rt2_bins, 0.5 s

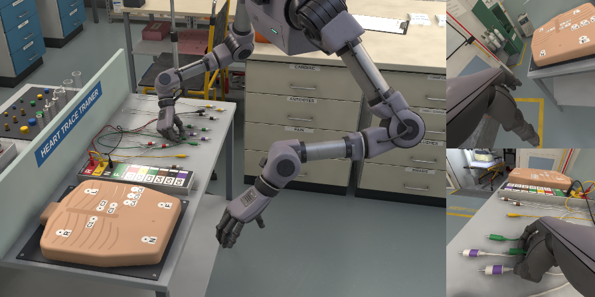R 272 -296 -1, -39 27 -88, 71 70 -10, 1, tips 15 33 108, 22 55 109, 5 44 63, -12 42 56, -27 39 52. L 329 383 140, 0 0 -100, -100 0 0, 96, tips 15 12 123, 26 -105 124, 5 -106 125, -16 -106 122, -40 -102 103. Base. Camera 736 1254 1044, -32 -77 -56, -92 39 -1

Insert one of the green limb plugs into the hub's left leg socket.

0 128 128 142 128 128 128 255 128 128 128 128 127 128 128 128 128 128 129 128 128 129 128 128 128 128 128 128 128 0 128 128 128 128 128 128 128 128 128 128 128 128 128 128 128 128 128 128
